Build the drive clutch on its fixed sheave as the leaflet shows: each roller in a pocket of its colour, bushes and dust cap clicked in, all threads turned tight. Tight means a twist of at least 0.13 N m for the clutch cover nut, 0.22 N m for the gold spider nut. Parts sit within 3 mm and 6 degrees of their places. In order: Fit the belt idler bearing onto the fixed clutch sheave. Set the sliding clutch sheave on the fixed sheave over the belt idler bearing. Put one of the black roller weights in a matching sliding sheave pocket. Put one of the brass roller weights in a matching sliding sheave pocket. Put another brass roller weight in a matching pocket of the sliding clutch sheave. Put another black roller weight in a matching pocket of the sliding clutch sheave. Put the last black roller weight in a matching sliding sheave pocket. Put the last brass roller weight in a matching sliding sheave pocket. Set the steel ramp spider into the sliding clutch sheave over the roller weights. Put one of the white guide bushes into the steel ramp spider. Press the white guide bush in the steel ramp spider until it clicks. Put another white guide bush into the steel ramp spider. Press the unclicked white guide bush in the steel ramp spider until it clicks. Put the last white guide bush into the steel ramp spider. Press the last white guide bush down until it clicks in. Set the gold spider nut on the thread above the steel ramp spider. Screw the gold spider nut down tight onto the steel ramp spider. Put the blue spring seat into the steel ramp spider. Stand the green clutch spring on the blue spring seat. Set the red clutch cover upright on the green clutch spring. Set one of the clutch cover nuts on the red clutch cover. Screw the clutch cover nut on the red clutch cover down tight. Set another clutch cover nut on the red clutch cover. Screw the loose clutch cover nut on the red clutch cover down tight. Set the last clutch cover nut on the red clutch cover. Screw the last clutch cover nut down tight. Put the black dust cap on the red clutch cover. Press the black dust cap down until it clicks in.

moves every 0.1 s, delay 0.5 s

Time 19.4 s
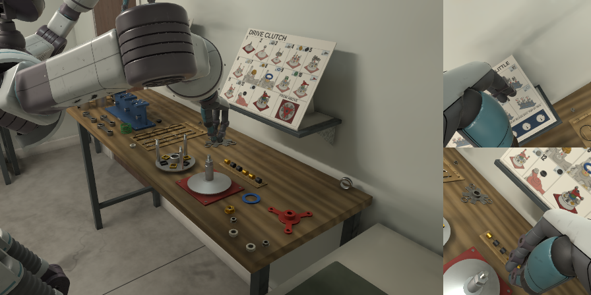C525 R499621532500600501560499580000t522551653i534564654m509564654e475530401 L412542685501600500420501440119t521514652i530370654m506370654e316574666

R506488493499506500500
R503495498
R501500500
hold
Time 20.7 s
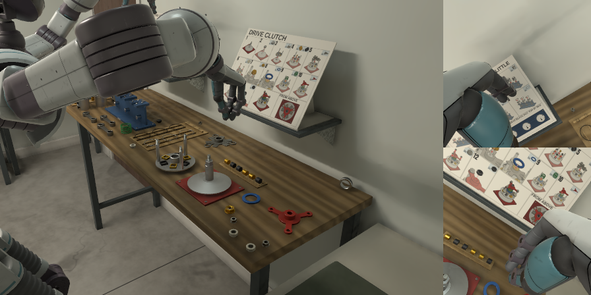C525 R507601521500600500580500560000t522551653i534564654m509564654e467530391 L412542685501600500420500440119t521514652i530370654m506370654e316573666

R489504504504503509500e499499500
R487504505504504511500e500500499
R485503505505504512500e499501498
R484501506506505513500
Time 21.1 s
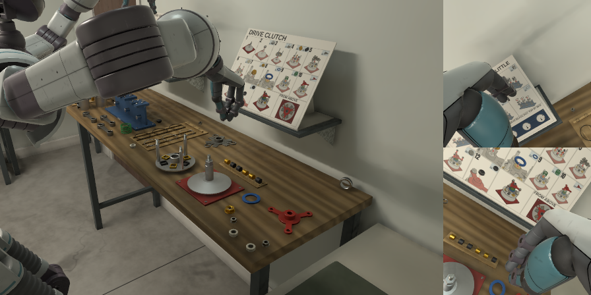C525 R505602521494600503581504559000t522551653i534564654m509564654e467531391 L412542685501600500420500440119t521514652i530370654m506370654e316574666

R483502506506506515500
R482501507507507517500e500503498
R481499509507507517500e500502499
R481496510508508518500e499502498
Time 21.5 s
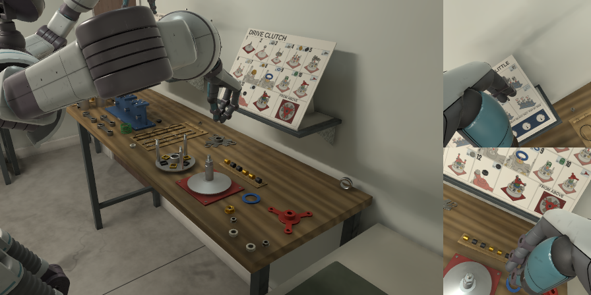C525 R499603524479597510583512555000t522551653i534564654m509564654e467531390 L412542685501600500420500440119t521514652i530370654m506370654e316573666

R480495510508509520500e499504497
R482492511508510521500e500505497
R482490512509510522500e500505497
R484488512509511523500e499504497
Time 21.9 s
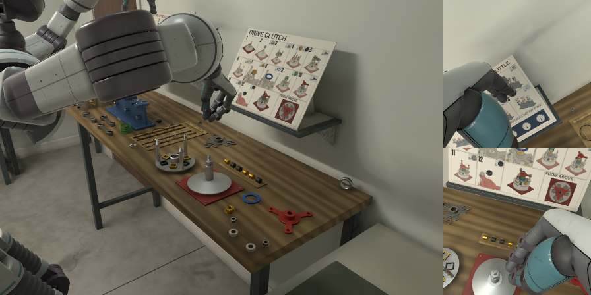C525 R490603528458588523583528548000t522551653i534564654m509564654e467531390 L412542685501600500420500440119t521514652i530370654m506370654e316573666

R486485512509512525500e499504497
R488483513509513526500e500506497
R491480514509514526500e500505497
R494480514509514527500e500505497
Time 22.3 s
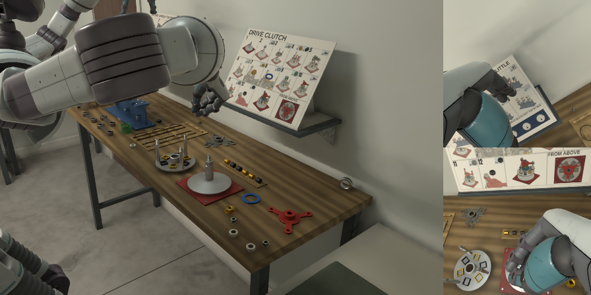C525 R482599532441571537579544542000t522551653i534564654m509564654e467533389 L412542685501600500420500440119t521514652i530370654m506370654e316573666

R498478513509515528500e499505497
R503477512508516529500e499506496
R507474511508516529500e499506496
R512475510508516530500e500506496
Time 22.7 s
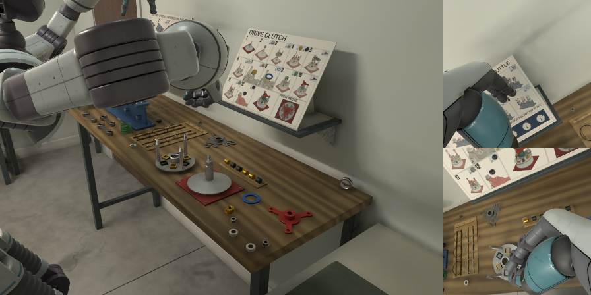C525 R476589539428538559564568534000t522551653i534564654m509564654e466534388 L412542685501600500420500440119t521514652i530370654m506370654e316573666

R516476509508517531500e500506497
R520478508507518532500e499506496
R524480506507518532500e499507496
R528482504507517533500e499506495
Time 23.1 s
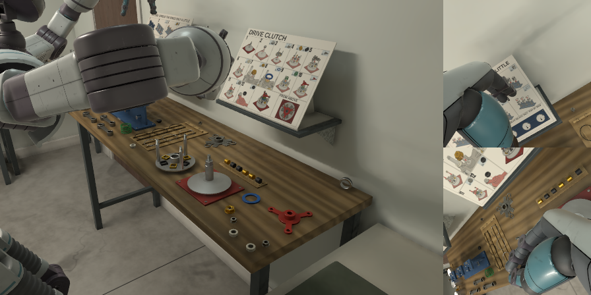C525 R477580545434506575543584532000t522551653i534564654m509564654e466536386 L412542685501600500420500440119t521514652i530370654m506370654e316574666

R531484501506517533500e499506496
R534489499505518534500e499506496
R536492497505518534500e499507496
R537496495506517534500e499506496
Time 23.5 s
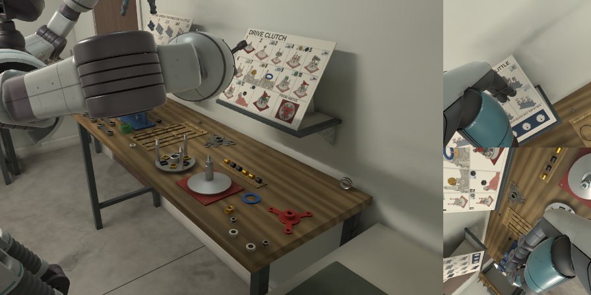C525 R488568549463470588507593535000t522551653i534564654m509564654e466538385 L412542685501600500420500440119t521514652i530370654m506370654e316574666

R537502493505517534500e499506496
R538505491504517534500e499505497
R539508489504518534500e498504495
R539512486503519534500e498502497
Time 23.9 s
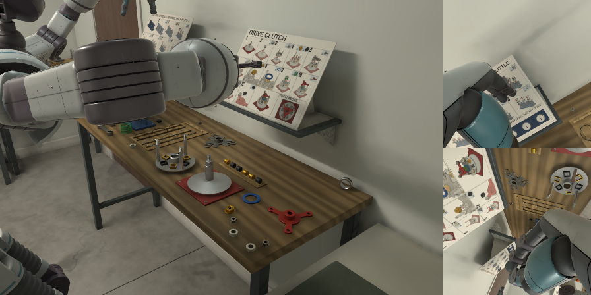C525 R504563548504455589473585544000t522551653i534564654m509564654e466540384 L412542685501600500420501440119t521514652i530370654m506370654e316573666

R539515484501520533500e498501498
R537519482499521532500e497497498
R533522480499521532500e497498498
R526524479498520532500e497497498
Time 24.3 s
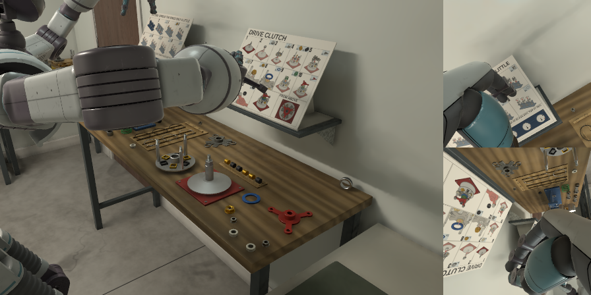C525 R522565544546462580449563559000t522551653i534564654m509564654e465542383 L412542685501600500420500440119t521514652i530370654m506370654e316574666

R520527478498518532500e497498497
R514527477498517532500e497498497
R510529476498517531500e497499497
R506527475497517530500e497498498
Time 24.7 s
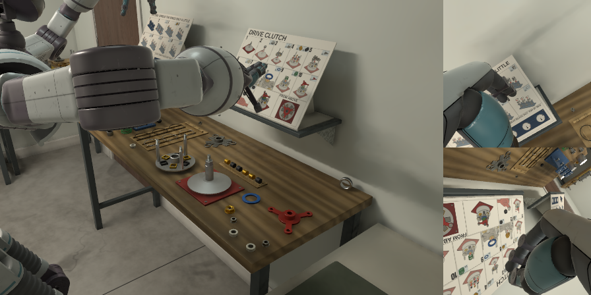C525 R538575535578492562445538574000t522551653i534564654m509564654e464541382 L412542685501600500420500440119t521514652i530370654m506370654e316574666

R504525474497517530500e496496498
R502522473496516530500e496495498
R499520473496516529500
R496516473496515527500
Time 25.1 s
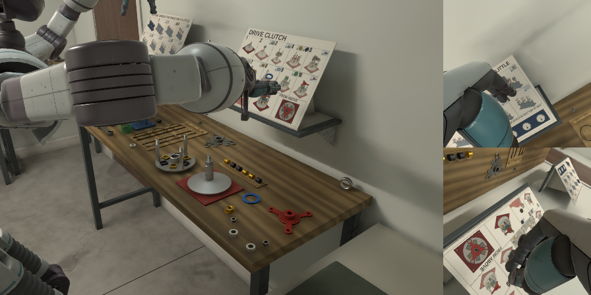C525 R543588525586530542452517586000t522551653i534564654m509564654e463540381 L412542685501600500420500440119t521514652i530370654m506370654e316573666

R493513474496514526500
R490511476497513525500e496492500
R488507479497512524500e496490500
R485504482497510523500e497492500
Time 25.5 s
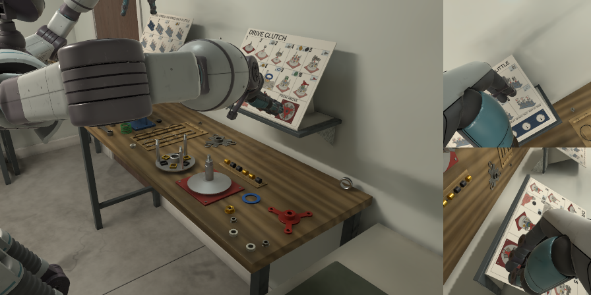C525 R543599513573565521468504595000t522551653i534564654m509564654e462539380 L412542685501600500420500440119t521514652i530370654m506370654e316574666

R485502484498509521500e497495500
R484500486498508519500e497495500
R485498488498507518500e498496500
R486495490499506516500e498495500
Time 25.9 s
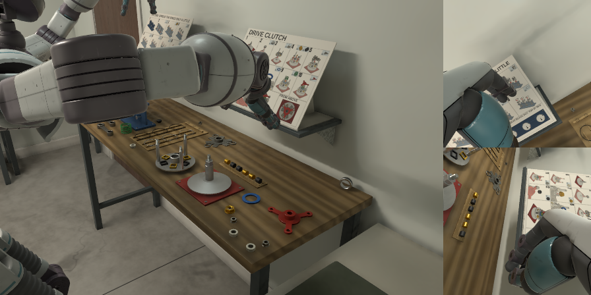C525 R538603504551585509483500598000t522551653i534564654m509564654e460536380 L412542685501600500420500440119t521514652i530370654m506370654e316574666

R486496491499505515500e498496500
R487496493499504513500e498497500
R489495494499503511500e498496500
R491496496500502509500
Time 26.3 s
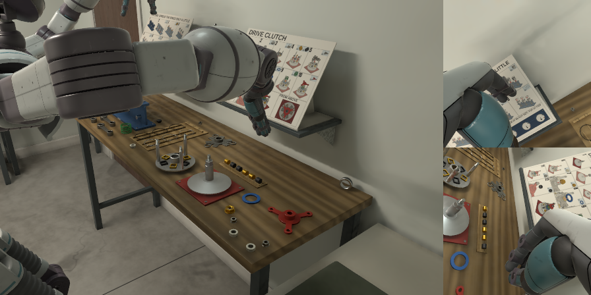C525 R530603497524597502495499600000t522551653i534564654m509564654e458535379 L412542685501600500420501440119t521514652i530370654m506370654e316573666

R493496497500502507500
R495498497500502505500
R497497498499501503500
R498499499
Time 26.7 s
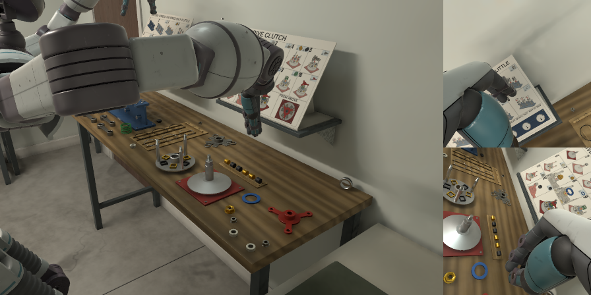C525 R524602495508600500500500600000t522551653i534564654m509564654e458534379 L412542685501600500420500440119t521514652i530370654m506370654e316574666

hold
hold
hold
hold
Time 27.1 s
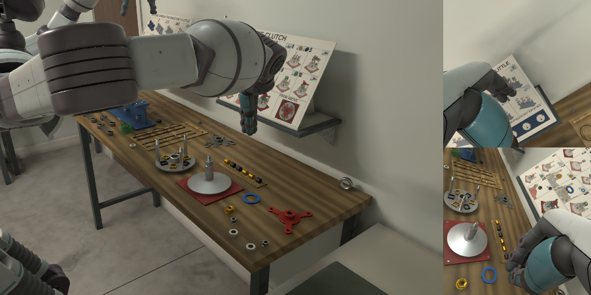C525 R522601494501600500502500600000t522551653i534564654m509564654e457534378 L412542685501600500420500440119t521514652i530370654m506370654e316574666

Rt500496501i501508502m499496497
Rt500481504i500526505m498487482
Rt498457503i495548503m498484460
Rt499450500i492548499m500493448
Rt501461497i488538494m501503460
Rt502475496i492521494m501506480
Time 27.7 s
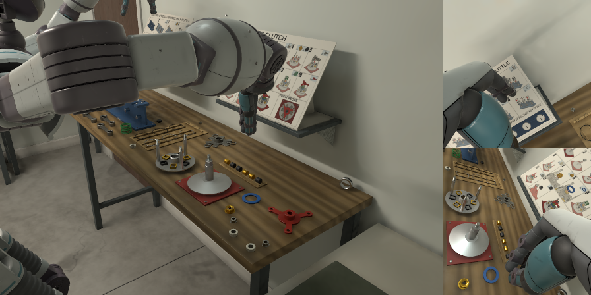C525 R522601493500600500502500600000t522549653i534568655m509562653e457533379 L412542685501600500420500440119t521514652i530370654m506370654e316574666

Rt501485497i495510497
Rt500490498i498504499m500501498
hold
hold
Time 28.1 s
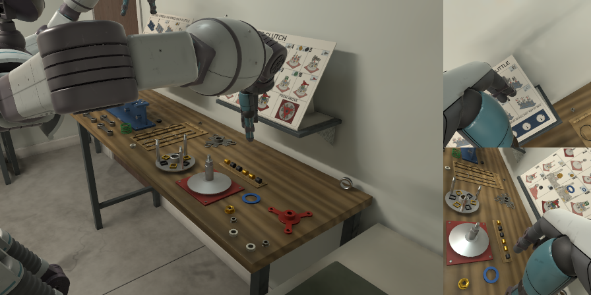C525 R522601494500600500502500600063t521502655i527619656m508551600e457533379 L412542685501600500420500440119t521514652i530370654m506370654e316574666

R493503507
R485506514
R476509521e501489506
R471510526501500500500e501486508
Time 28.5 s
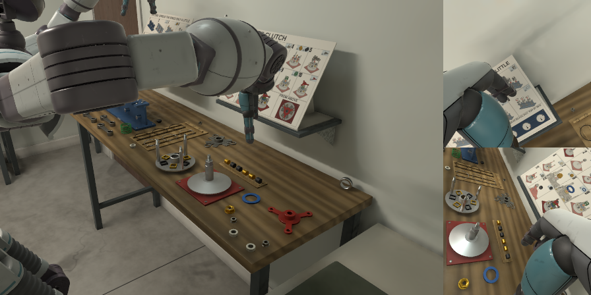C525 R522601494500600500502500600085t522486652i522628653m508554593e457533379 L412542685501600500420500440119t521514652i530370654m506370654e316574666

R468511528e502484511
R470512526501500501500e503486512
R477509520
R484507514
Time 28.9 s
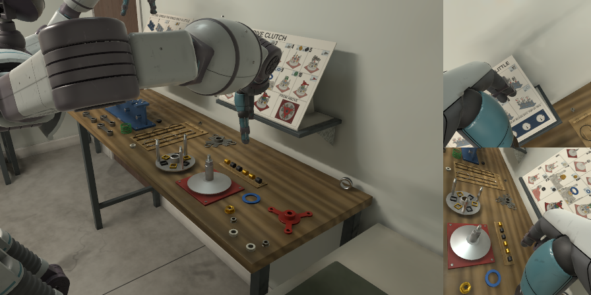C525 R515603500500600499502501600085t522486652i522627653m508554593e458531380 L413542685501600500420500440119t521514652i530370654m506370654e316573666

R492503507
hold
hold
R500500500
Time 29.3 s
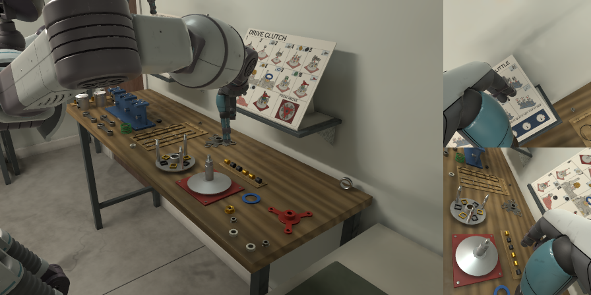C525 R505607509500600500502500600085t522486652i522627653m508554593e459525385 L412543685501600500420500440119t521514652i530370654m506370654e316574666

hold
B500500501
B499497509
B498492522
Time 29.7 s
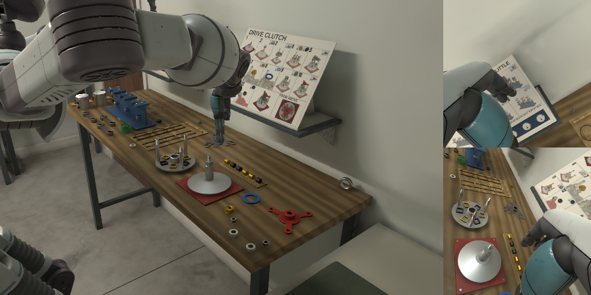C525 R503608510500600500502500600085t522486652i522627653m508554593e459524386 L412542685501600500420500440119t521514652i530370654m506370654e316574666

B497486538
B495481552
B494476563
B494473572
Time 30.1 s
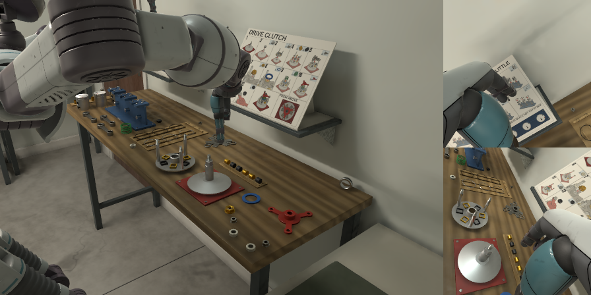C525 R502608512500600500502500600085t522486652i522627653m508554593e460524386 L411542686501600500420500440119t521514652i530370654m506370654e315574666

B494472576
B494471578
B494472576
B495474571
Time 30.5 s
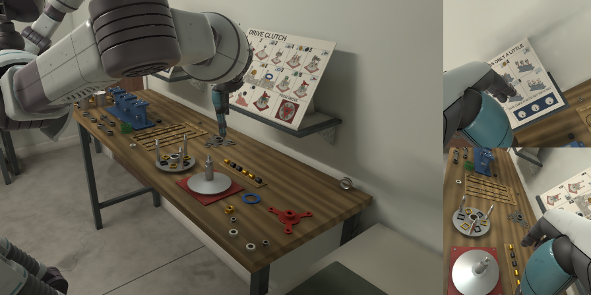C525 R501608530499600500486500599085t522486652i522627653m508554593e477524397 L384542687501600500431500428119t521514652i530370654m506370654e295574655

B495478561
B496482549
B497487536
B498492521
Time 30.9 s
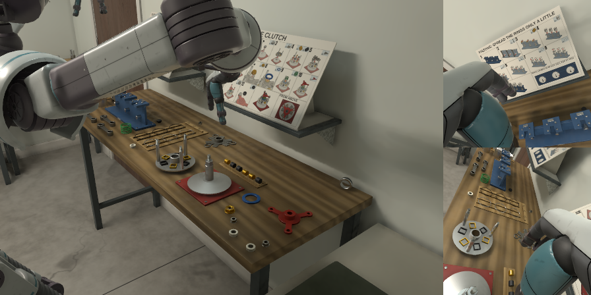C525 R497608551499600500467500594085t522486652i522627653m508554593e500524419 L351542683501600500446501416119t521514652i530370654m506370654e267574631

hold
hold
hold
hold
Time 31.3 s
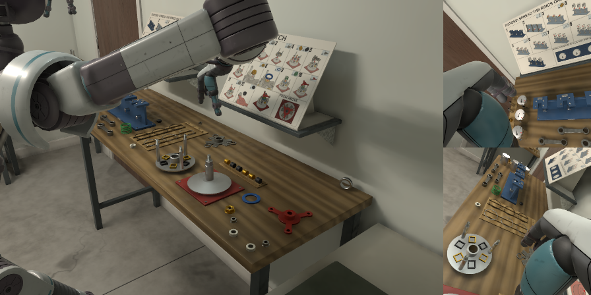C525 R490608567499600500452500588085t522486652i522627653m508554593e513524437 L325542675501600500460501408119t521514652i530370654m506370654e251574612

hold
hold
hold
hold
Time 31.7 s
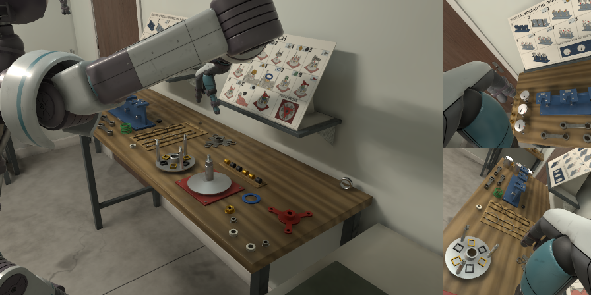C525 R490608568499600500452500588085t522486652i522627653m508554593e514524438 L324542675501600500460500408119t521514652i530370654m506370654e250574610

hold
hold
hold
hold
hold
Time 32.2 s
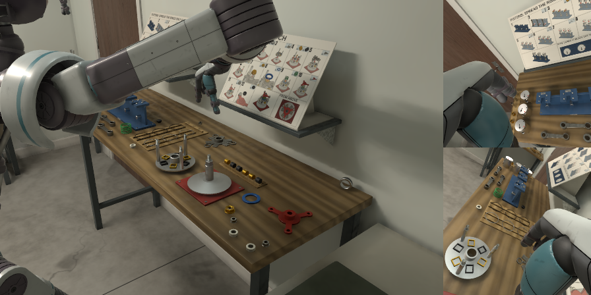C525 R490608568499600500452500588085t522486652i522627653m508554593e514524438 L324542674501600500460500408119t521514652i530370654m506370654e250574610

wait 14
R502499487t500506502i500498501
R505498475500499499500t500510501i500495501e497511470
R507498466501499499500t500512501i500492501e492508464
R508497465501499499500t500512500i500491500e488502464
R507498465500499499500t500511500i500490500
R510498466500499498500t500511500i500490500
R513499466501498497500t500511500i500490500
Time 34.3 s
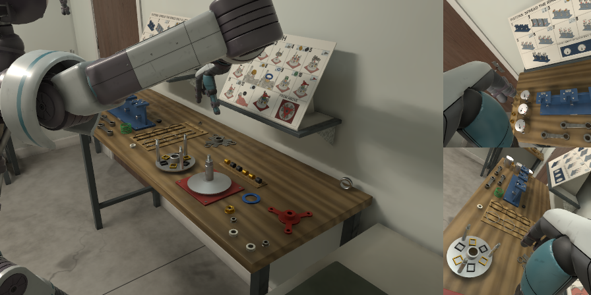C525 R491608562500600501452500587075t522494653i522623655m508554593e514527432 L324543675501600500460500408119t521514652i530370654m506370654e250574610

R517499465501498497500t500511500i500489500
R526499463502497496500t500510500i500489500e479497467
R537500463504495494500t500501500i500498500m500500499e479500467
R545502468505494493500t500506500i500493500m501500497e485508472
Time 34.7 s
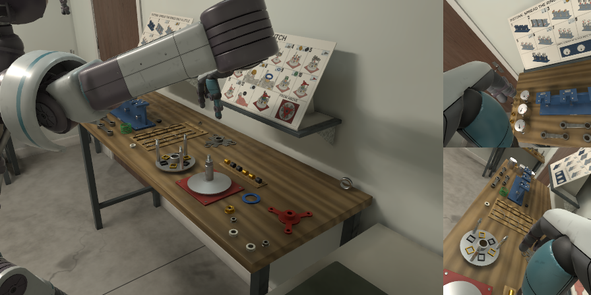C525 R494607549501600502451499587057t522506653i522612655m508554593e509528417 L324542674501600500460501408119t521514652i530370654m506370654e250574610

R550503475506494492500t500499500i500498500m501500500e491513479
R553504480506494492500t500499500i500499500m500500501e496516484
R555505482506493492500t500506499i500493499m500501500e499517488
R555504482507493491500t500501500i500499500m500500501e500518491
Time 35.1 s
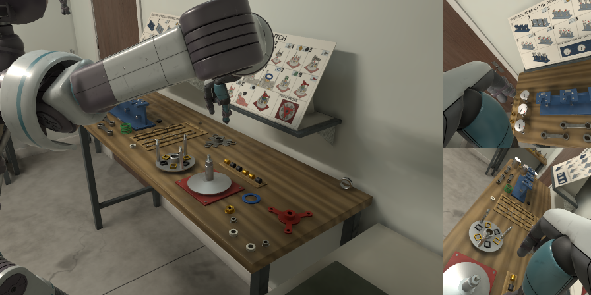C525 R507607533508599509446497584041t522516653i522601655m508554593e500528403 L324542674501600500460501408119t521514652i530370654m506370654e250574610

R554504482507493491500t500503500i500497500m500501500e501518492
R553504482507494491500t500498500i500503500m500500501e502518494
R553504482507494491500e504518497
R554505482507494491500e505518499
